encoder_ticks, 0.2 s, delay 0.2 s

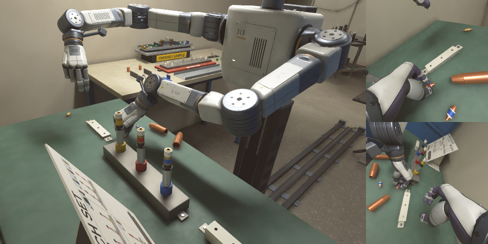R joints 93 62 -95 76 124 -68 -62, 584 -350 171, -1 0 -100, 34 94 0, 30, tips 15 24 124, 24 69 125, 6 69 125, -10 40 66, -21 39 59. L joints 66 -6 -92 80 30 -70 89, 506 -218 15, -3 -21 -98, -99 16 0, 0, tips 15 -37 124, 16 -57 125, 7 -44 69, -10 -40 60, -21 -40 55. Torso joints 690. Base. Camera 879 488 502, -60 -64 -48, -75 66 7
3105,2749,968,2918,3460,1269,1343,30,15,24,124,24,69,125,6,69,125,-10,40,66,-21,39,59,2794,1984,1002,2959,2388,1254,3064,0,15,-37,124,16,-57,125,7,-44,69,-10,-40,60,-21,-40,55,690,0,0,2048

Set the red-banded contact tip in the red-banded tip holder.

3105,2750,968,2919,3459,1269,1344,30,14,25,124,24,69,125,6,69,125,-10,40,66,-21,39,59,2801,2005,1039,3007,2393,1233,3090,0,16,-47,121,18,-47,122,7,-44,64,-10,-41,57,-21,-41,51,690,0,0,2048
